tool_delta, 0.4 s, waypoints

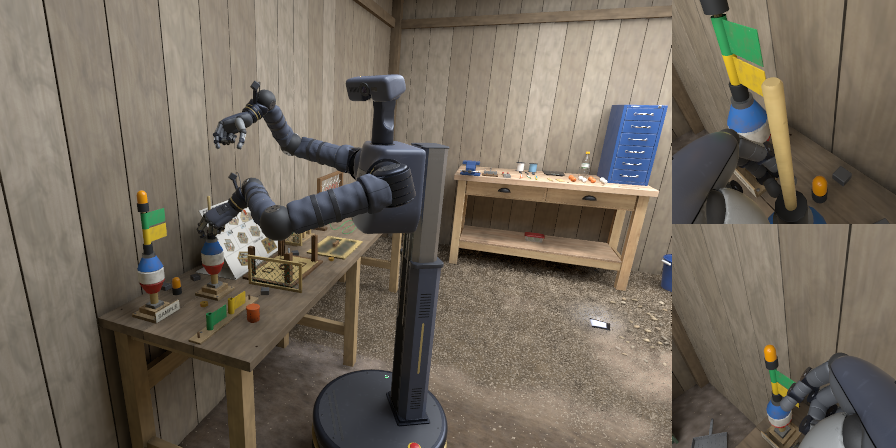R -341 133 1285, 4 77 -64, -100 0 -5, 33, tips 15 14 124, 15 79 125, 7 44 74, -10 40 66, -21 39 60. L -422 435 1309, -33 87 37, 75 0 66, 38, tips 15 -20 124, 24 -73 125, 6 -73 125, -10 -41 66, -21 -39 60. Base. Camera 1428, 1 29 96, 100 -2 0

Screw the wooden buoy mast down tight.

R500500500t499501500i500500500m500500500r500500500l500500500 L500500500500500500490t500495500i500508500m500506500r500500499l501500499 B500500500
